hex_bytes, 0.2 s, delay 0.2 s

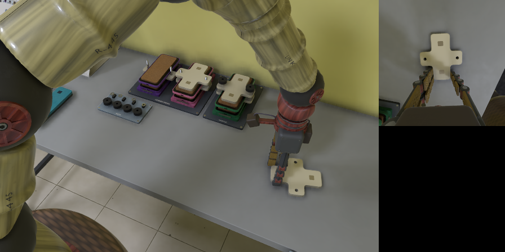R 204 721 514, -1 100 0, -17 0 -99, 47. Base. Camera 744, -2 73 68, 100 2 0

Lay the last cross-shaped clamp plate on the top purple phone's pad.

8017FE796800800800ABE800800800
